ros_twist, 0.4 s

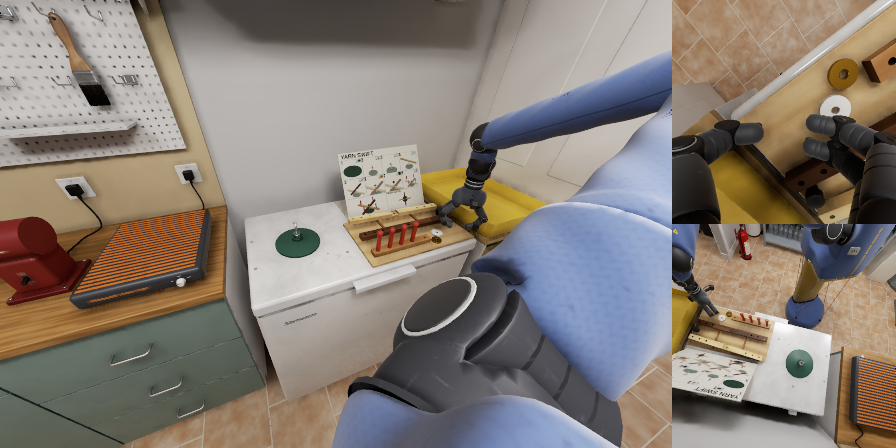R 226 -950 54, 0 0 -100, 93 38 0, 45, tips 0 -34 158, 15 33 160, -15 33 160. Base. Head -49 35. Camera 109 -76 589, 54 -61 -58, -75 -66 0

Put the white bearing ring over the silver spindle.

twist: {linear: {x: 0.010, y: 0.007, z: 0.010}, angular: {x: 0.00, y: 0.00, z: 0.55}}
gripper: {position: 0.045}
thumb: {thumb_x: 0.000, thumb_y: 0.000, thumb_z: 0.000}
index: {index_x: 0.000, index_y: 0.000, index_z: 0.000}
middle: {middle_x: 0.000, middle_y: 0.000, middle_z: 0.000}
cmd_vel: {linear: {x: 0.000, y: 0.000}, angular: {z: 0.000}}
head: {pan: 0.00, tilt: 0.00}
